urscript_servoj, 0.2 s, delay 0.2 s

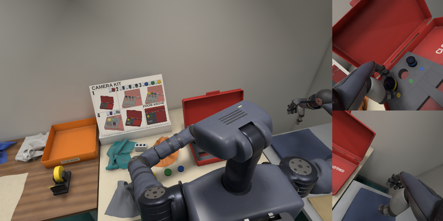R joints 88 102 -75 113 -98 68 -158, 425 -517 224, 0 0 -100, 99 -16 0, 60, tips 15 10 124, 21 84 125, 4 84 125, -13 85 122, -27 86 109. L joints 59 13 -73 96 24 -80 60, 559 -58 51, 8 -2 -100, -96 25 -9, 33, tips 15 -21 124, 24 -70 125, 7 -70 125, -10 -43 56, -22 -42 51. Torso joints 644. Base. Camera -235 217 977, 76 -11 -64, -20 -98 -7
servoj([1.5382, 1.7868, -1.3049, 1.9646, -1.7043, 1.1784, -2.7662]) # right
rq_move(97) # right
set_thumb([0.015, 0.010, 0.124]) # right
set_index([0.021, 0.084, 0.125]) # right
set_middle([0.004, 0.084, 0.125]) # right
set_ring([-0.013, 0.085, 0.122]) # right
set_little([-0.027, 0.086, 0.109]) # right
servoj([1.0364, 0.2241, -1.2681, 1.6791, 0.4262, -1.4017, 1.0530]) # left
rq_move(166) # left
set_thumb([0.015, -0.021, 0.124]) # left
set_index([0.024, -0.070, 0.125]) # left
set_middle([0.007, -0.070, 0.125]) # left
set_ring([-0.010, -0.043, 0.056]) # left
set_little([-0.022, -0.042, 0.051]) # left
set_torso([0.644])
set_base([0.000, 0.000, 0.0000])

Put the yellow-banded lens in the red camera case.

servoj([1.5369, 1.7827, -1.3057, 1.9625, -1.7064, 1.1775, -2.7640]) # right
rq_move(96) # right
servoj([1.0214, 0.2233, -1.2754, 1.6651, 0.4105, -1.3821, 1.0544]) # left
rq_move(206) # left
set_thumb([0.017, -0.036, 0.121]) # left
set_index([0.023, -0.062, 0.124]) # left
set_middle([0.007, -0.064, 0.123]) # left
set_base([0.000, 0.000, -0.0001])
